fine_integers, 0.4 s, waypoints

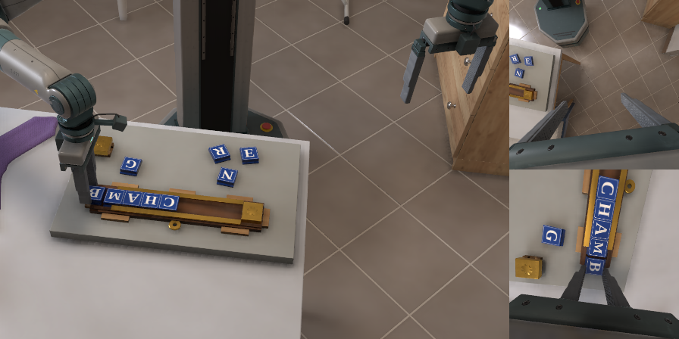R 575 -452 55, 6 -2 -100, 93 -37 6, 40. L 699 256 319, 0 0 -100, 0 100 0, 128. Base. Camera 1513 -417 1133, -63 23 -74, 28 96 6
57480,-45186,5537,25555,17405,547,3976,69919,25576,31895,21,-31398,-25,12800,0,0,0

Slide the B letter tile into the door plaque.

58462,-43246,5315,25988,17698,83,2982,69933,25563,31888,21,-31389,-20,12800,19,5,2
